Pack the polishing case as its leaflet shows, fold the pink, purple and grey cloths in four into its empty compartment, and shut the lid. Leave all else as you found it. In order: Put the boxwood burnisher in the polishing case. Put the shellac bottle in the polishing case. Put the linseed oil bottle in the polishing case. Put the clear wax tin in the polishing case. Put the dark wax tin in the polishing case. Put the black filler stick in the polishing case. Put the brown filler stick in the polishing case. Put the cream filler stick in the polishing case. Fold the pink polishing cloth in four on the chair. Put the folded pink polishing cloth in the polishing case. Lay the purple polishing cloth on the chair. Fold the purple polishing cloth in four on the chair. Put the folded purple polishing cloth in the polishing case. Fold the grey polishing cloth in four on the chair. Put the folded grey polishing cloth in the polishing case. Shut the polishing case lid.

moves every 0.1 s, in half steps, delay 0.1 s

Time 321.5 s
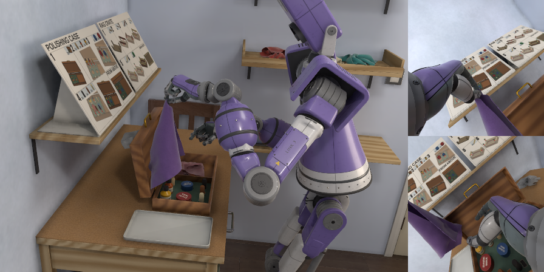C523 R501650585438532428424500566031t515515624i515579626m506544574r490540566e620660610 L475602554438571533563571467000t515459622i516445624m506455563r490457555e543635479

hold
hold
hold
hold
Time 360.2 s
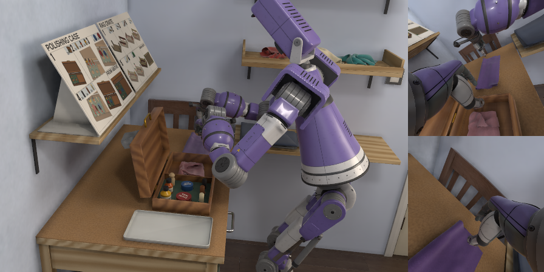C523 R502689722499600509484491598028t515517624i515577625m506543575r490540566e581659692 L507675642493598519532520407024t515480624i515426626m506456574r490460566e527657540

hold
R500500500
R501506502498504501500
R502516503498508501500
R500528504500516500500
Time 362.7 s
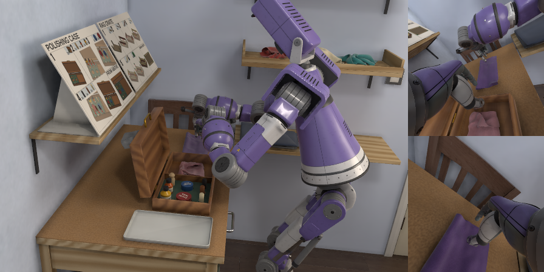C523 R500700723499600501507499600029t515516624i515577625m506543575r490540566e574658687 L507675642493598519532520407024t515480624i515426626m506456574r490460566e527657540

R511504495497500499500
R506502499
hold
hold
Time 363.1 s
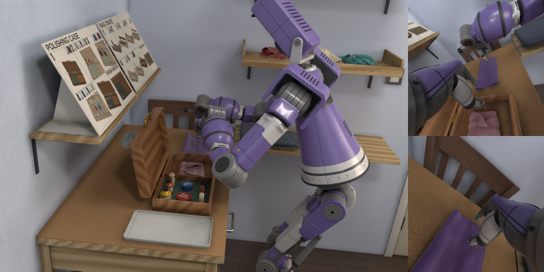C523 R502701723500600500507500600029t515516624i515577625m506543575r490540566e576659687 L507675642493598519532520407024t515480624i515426626m506456574r490460566e527657540

R495502496
R490504492502500499500
R483506487504500500500
R477508482504500500500
R473510479504500500500
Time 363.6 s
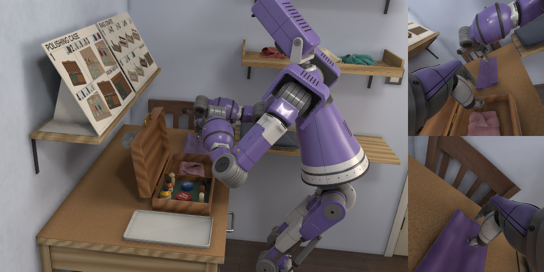C523 R499702721500600502507498600029t515516624i515577625m506543575r490540566e572658685 L507675642493598519532520407024t515480624i515426626m506456574r490460566e527657540

R472508485
R472504494
R474500500
R475502501
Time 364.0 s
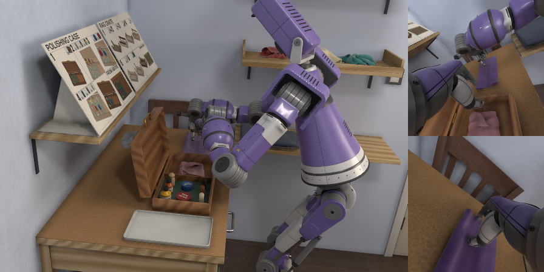C523 R493703718500600504507496600029t515516624i515577625m506543575r490540566e566655682 L507675642493598519532520407024t515480624i515426626m506456574r490460566e527657540

R475500501
R476498503
R479498504
R480496503
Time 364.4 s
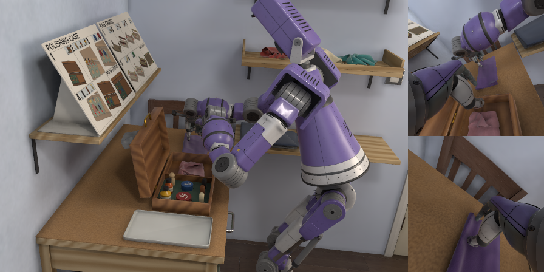C523 R487703719500600503507496600029t515516624i515577625m506543575r490540566e560650680 L507675642493598519532520407024t515480624i515426626m506456574r490460566e527657540

R483492503
R489486505
R494478506
R509482506
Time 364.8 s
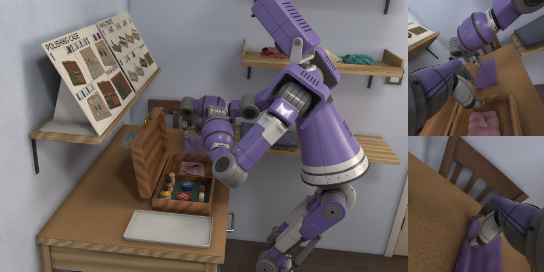C523 R484701720500600504507496600029t515516624i515577625m506543575r490540566e558647680 L507675642493598519532520407024t515480624i515426626m506456574r490460566e527657540

R520486509
R532496510497500499500
R537502510
R540506511496500500500
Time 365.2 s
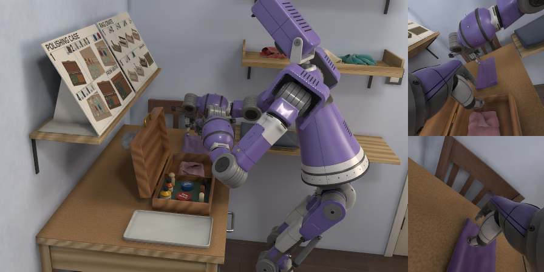C523 R489698722500600503506497600029t515516624i515577625m506543575r490540566e564652683 L507675642493598519532520407024t515480624i515426626m506456574r490460566e527657540

R539506509
R528506506
R517504504
R508502502497500499500
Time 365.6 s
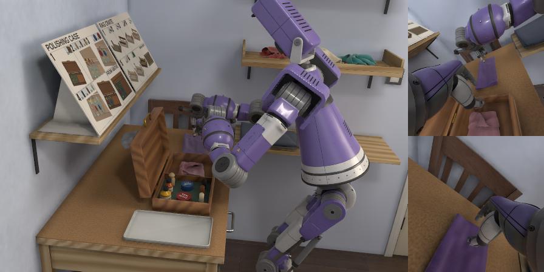C523 R496699723500600501506499600029t515516624i515577625m506543575r490540566e570656686 L507675642493598519532520407024t515480624i515426626m506456574r490460566e527657540

hold
hold
hold
R499510503500504500500
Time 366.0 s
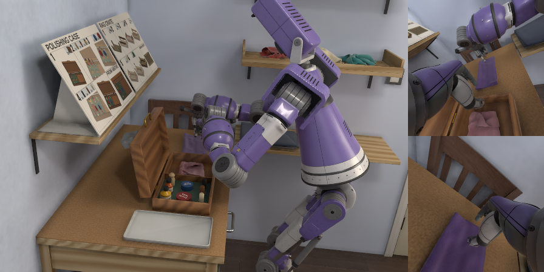C523 R497700723500600500506500600029t515516624i515577625m506543575r490540566e571656686 L507675642493598519532520407024t515480624i515426626m506456574r490460566e527657540

R500520504500508500500
R502522503
R500518500
R500514500
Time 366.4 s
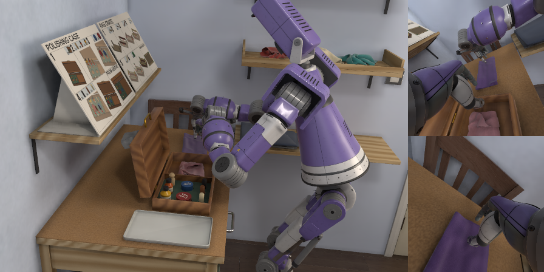C523 R497704724500600500510500599029t515516624i515577625m506543575r490540566e570656685 L507675642493598519532520407024t515480624i515426626m506456574r490460566e527657540

R500510500
hold
Rt501500501i500501500
Rt501501500i500498500
Rt501508499i501492499m500500498r500500499
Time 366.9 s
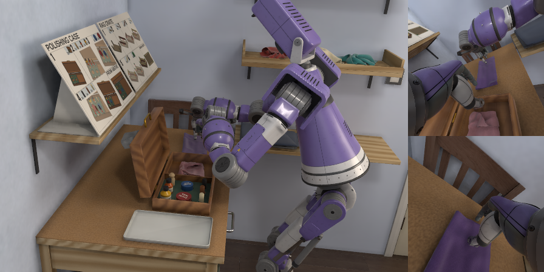C523 R497704724499600500510500599028t514516624i515577625m506543575r490540566e570656685 L507675642493598519532520407024t515480624i515426626m506456574r490460566e527657540

Rt502513498i502486498m500500497r500500497
R502510499499500498500t502520497i502480496m500500497
Rt502519496i502483496m500500497r500500497
Rt502512498i501495499m500500497r500500497
Rt501504500i500501501m500500497
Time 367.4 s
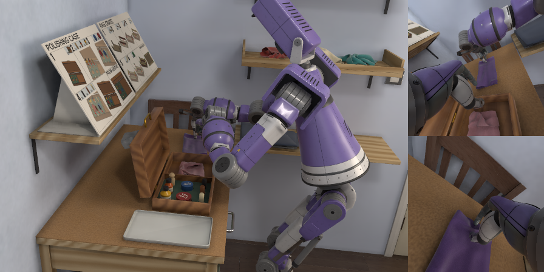C523 R497705723500600499510501600003t515532621i517557621m506543570r490540563e570656684 L507675642493598519532520407024t515480624i515426626m506456574r490460566e527657540

Rt500499502i499504503m500500497r500500497
Rt500498502i499504502r500500499
Rt500495502i499506502m500500502r500500502
Rt500494502i499508502m500501504r500500505
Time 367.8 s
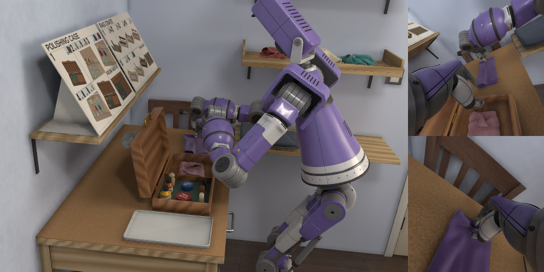C523 R497704724500600499510501600004t515533623i517560624m506543567r490540560e570656685 L507675642493598519532520407024t515480624i515426626m506456574r490460566e527657540

Rt500493502m500501504r500500506
Rt499495502i498506502m500501503
Rt500494502i498507502m500500502
Rt500499501i499503501m500499503
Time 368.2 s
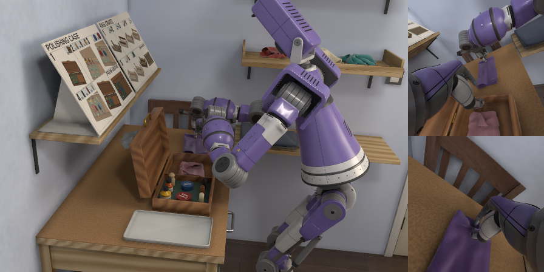C523 R497704724499600499510501600005t515532624i516561624m506544573r490540566e570656685 L507675642493598519532520407024t515480624i515426626m506456574r490460566e527657540

Rt501507498i501494498m500499500r500500498
R503510501497500499500t502514496i502488496m500500497r500500497
Rt502517494i502485494m500500497r500500497
Ri502490496m500500497r500500497
Rm500500497r500500497
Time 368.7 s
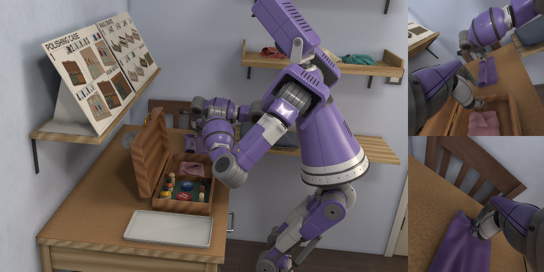C523 R497704723499600498510502600000t515538622i517554622m506544571r490540563e570656685 L507675642493598519532520407024t515480624i515426626m506456574r490460566e527657540

Rt501513496m500500497r500500497
Ri501491497m500500497r500500497
Ri501490497m500500497r500501497
Rt501513495i501489496m500500497r500501497
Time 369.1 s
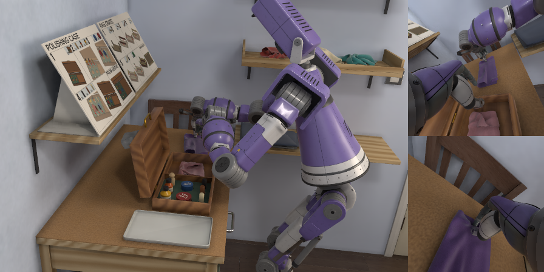C523 R497704723499600498510502600000t516539622i517554623m507544567r490541559e570656685 L507675642493598519532520407024t515480624i515426626m506456574r490460566e527657540

Rt501514495i501489496m500500497
Ri502489496m500501498r500501498
Rt502515495
Ri502488495m500501499r500501499
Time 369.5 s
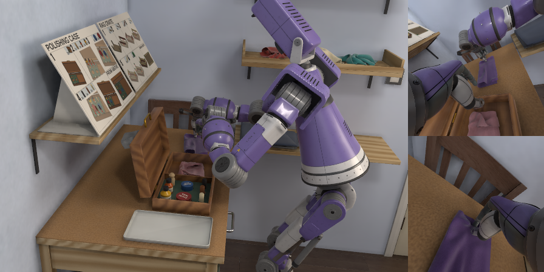C523 R497704723499600498510502600000t516539623i518554623m507545563r490542556e570656685 L507675642493598519532520407024t515480624i515426626m506456574r490460566e527657540

R504508502t501516494
Rr500501500
Rt502516494
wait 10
R504506502
R504504500i502488495
Rt501510497i501493498m500500502r500499502
R503502501t500499500i499503501m500499507r500497506
R502502499t500491501i499510502r500498506
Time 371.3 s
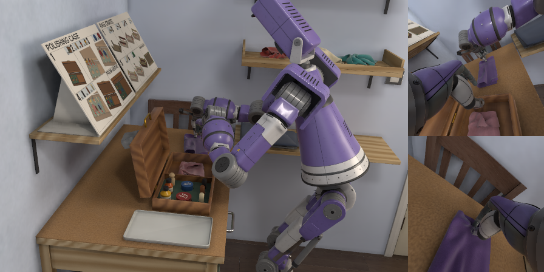C523 R497704723499600498510502599000t515539623i517554624m507545564r490543557e570656685 L507675642493598519532520407024t515480624i515426626m506456574r490460566e527657540

R502500499t500492501i499509502r500499506
Rt500486501i499512501m500500502r500499505
R502498499t500491501i499508501m500500502
R499498498t500487500i499513500r500500502
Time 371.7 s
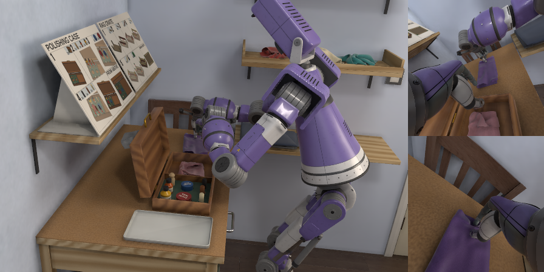C523 R497704723500600498510502599011t515528624i516564625m507544570r490540565e570656685 L507675642493598519532520407024t515480624i515426626m506456574r490460566e527657540

R499498498t500496500i499508500m499500502
R499496498t500496500i499511500m499500502
Ri500504500
Rt500498500i501500500m500500502
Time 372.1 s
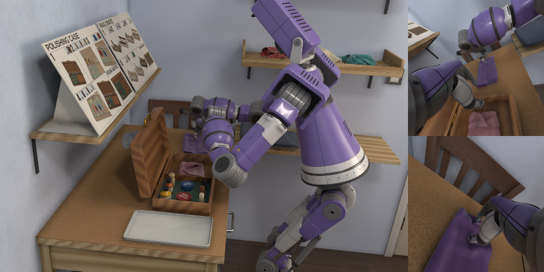C523 R497703723500600498510502599024t515521624i515577625m506544573r490540566e570656684 L507675642493598519532520407024t515480624i515426626m506456574r490460566e527657540

Ri500497500
R499498498
Ri500499500
R500500500
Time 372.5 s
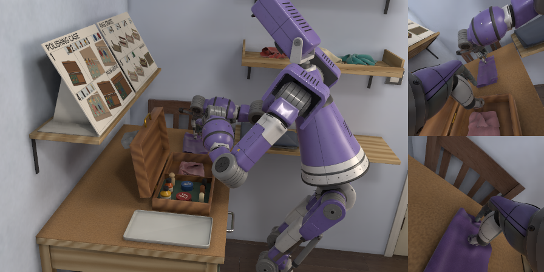C523 R497703723500600498510502599025t515519624i515575625m506544574r490540566e570656684 L507675642493598519532520407024t515480624i515426626m506456574r490460566e527657540

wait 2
R500502500
R499506498497500499500
R499508498496500500500
R499510498496500500500
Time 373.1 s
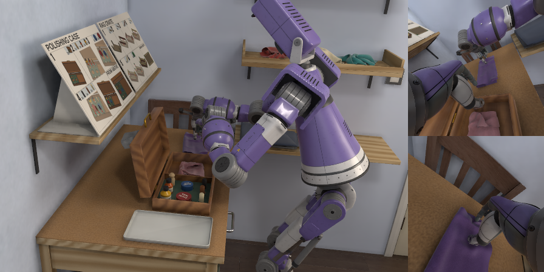C523 R497704722500600497510503599025t515519624i515575625m506544574r490540566e569656684 L507675642493598519532520407024t515480624i515426626m506456574r490460566e527657540

R502512499i500499500
hold
Rt500504500i500496500r500500499
Rt501511499i502489499m500500497r500500497
Rt501518496i502482496
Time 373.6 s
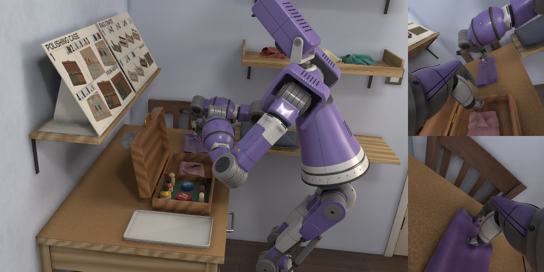C523 R497704723499600497510503599023t515521624i515574625m506544574r490540566e569656684 L507675642493598519532520407024t515480624i515426626m506456574r490460566e527657540

R501512497496500500500t501518495i502480495m500500497r500500497
Rt501514496i502483496m500500497r500500497
R501506497497500499500m500500497r500500497
R502504499497500499500t500506499i501493499m500500497r500500497
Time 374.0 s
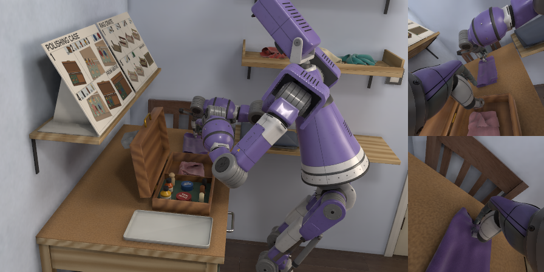C523 R497705722499600495510505599000t516539620i517556621m506544569r490540562e569656684 L507675642493598519532520407024t515480624i515426626m506456574r490460566e527657540

R502504499t501507499m500500497r500501497
R502504499497500499500i501492498m500500497
Rt500506499i501493499m500500497r500501498
R502506499497500499500t500507498i501492498m500500497r500501498
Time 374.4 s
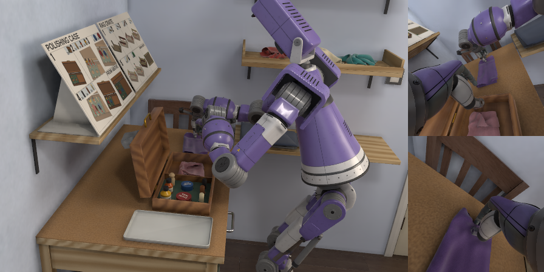C523 R497704722499600494510506599000t516540621i517556623m506544566r490541558e569656685 L507675642493598519532520407024t515480624i515426626m506456574r490460566e527657540

Rt500507498m500501498
R502508499496500498500t500508498i501492497r500501499
R502508499494500499500t501512497i502489496
Rt501512496i502488496
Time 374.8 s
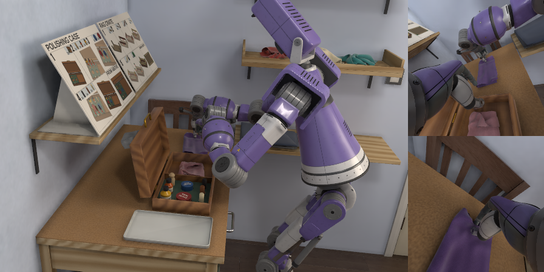C523 R497704722499600492510508599000t516540622i517555623m506545563r490543556e569655685 L507675642493598519532520407024t515480624i515426626m506456574r490460566e527657540

R504508500496500500500t501513495i502487495
Ri502486495
Rt501514495
hold
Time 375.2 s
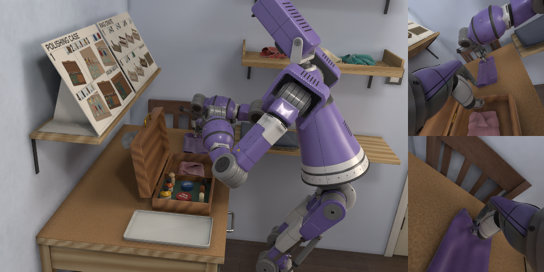C523 R497704722498599490510510599000t517540623i517555624m506545563r490543556e569656685 L507675642493598519532520407024t515480624i515426626m506456574r490460566e527657540

Ri502486494
Rt501515494i502485494
hold
Rt500515494
hold
Rt500516494
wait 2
R501506497
R501502497e501498506
R501492497503500498500
R501484497506500499500i501484493
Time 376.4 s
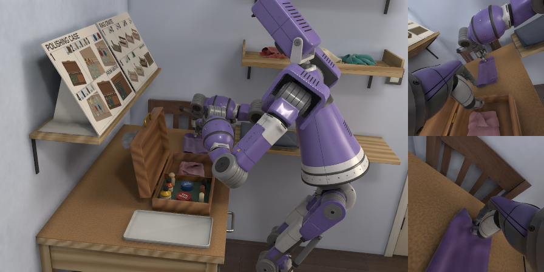C523 R497704722499599490510510599000t517540623i518555624m506545563r490543556e570655686 L507675642493598519532520407024t515480624i515426626m506456574r490460566e527657540

R500476496506500499500
R500474496506500499500
R500470493509496499500
R501462487513492499500
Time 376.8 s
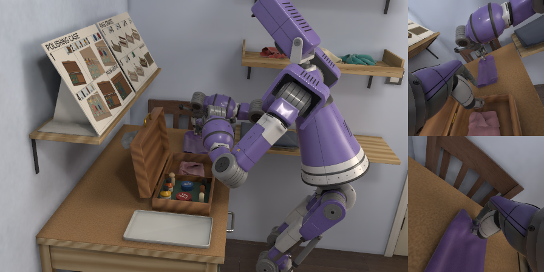C523 R497698721499600495510505599000t516540623i517555624m506545563r490543556e570655686 L507675642493598519532520407024t515480624i515426626m506456574r490460566e527657540

R503460486513492499500
R501466487512494500500
R501476490509494499500
R501484494506496499500
